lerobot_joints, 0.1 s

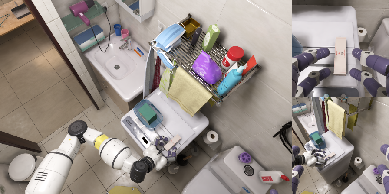R joints 105 68 -33 124 107 -100 125, 479 -400 1492, 72 37 -59, 48 -88 3, 202, tips 29 -117 235, 29 116 235, -29 116 235, -29 -116 235. L joints 69 14 -79 120 -152 90 -19, 664 -119 958, 69 -31 -66, -42 -91 0, 56, tips 29 41 234, 29 -40 234, -29 -38 234, -29 38 234. Torso joints 623. Camera 410 -55 2219, 39 16 -91, 41 -91 1
{"right_j1.pos": 105.2, "right_j2.pos": 68.2, "right_j3.pos": -32.6, "right_j4.pos": 123.8, "right_j5.pos": 106.7, "right_j6.pos": -99.5, "right_j7.pos": 125.4, "right_grip.pos": 100, "right_thumb_x.pos": 29.5, "right_thumb_y.pos": -116.6, "right_thumb_z.pos": 234.6, "right_index_x.pos": 29.5, "right_index_y.pos": 116.4, "right_index_z.pos": 234.7, "right_middle_x.pos": -29.5, "right_middle_y.pos": 116.4, "right_middle_z.pos": 234.7, "right_ring_x.pos": -29.5, "right_ring_y.pos": -116.4, "right_ring_z.pos": 234.7, "left_j1.pos": 69.5, "left_j2.pos": 13.8, "left_j3.pos": -79.2, "left_j4.pos": 119.7, "left_j5.pos": -152.4, "left_j6.pos": 90.3, "left_j7.pos": -19.4, "left_grip.pos": 28, "left_thumb_x.pos": 29.5, "left_thumb_y.pos": 41.4, "left_thumb_z.pos": 233.7, "left_index_x.pos": 29.5, "left_index_y.pos": -40.1, "left_index_z.pos": 233.8, "left_middle_x.pos": -29.5, "left_middle_y.pos": -38.5, "left_middle_z.pos": 233.9, "left_ring_x.pos": -29.5, "left_ring_y.pos": 38.5, "left_ring_z.pos": 233.9, "t1.pos": 623.0}

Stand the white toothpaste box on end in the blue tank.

{"right_j1.pos": 105.1, "right_j2.pos": 68.3, "right_j3.pos": -32.6, "right_j4.pos": 123.8, "right_j5.pos": 106.8, "right_j6.pos": -99.5, "right_j7.pos": 125.4, "right_grip.pos": 100, "right_thumb_x.pos": 29.5, "right_thumb_y.pos": -116.6, "right_thumb_z.pos": 234.7, "right_index_x.pos": 29.5, "right_index_y.pos": 116.3, "right_index_z.pos": 234.7, "right_middle_x.pos": -29.5, "right_middle_y.pos": 116.3, "right_middle_z.pos": 234.7, "right_ring_x.pos": -29.5, "right_ring_y.pos": -116.3, "right_ring_z.pos": 234.7, "left_j1.pos": 68.2, "left_j2.pos": 14.2, "left_j3.pos": -80.5, "left_j4.pos": 118.5, "left_j5.pos": -154.3, "left_j6.pos": 88.0, "left_j7.pos": -19.4, "left_grip.pos": 27, "left_thumb_x.pos": 29.5, "left_thumb_y.pos": 42.4, "left_thumb_z.pos": 233.7, "left_index_x.pos": 29.5, "left_index_y.pos": -40.1, "left_index_z.pos": 234.8, "left_middle_x.pos": -29.5, "left_middle_y.pos": -38.5, "left_middle_z.pos": 234.9, "left_ring_x.pos": -29.5, "left_ring_y.pos": 38.5, "left_ring_z.pos": 234.9, "t1.pos": 623.0}
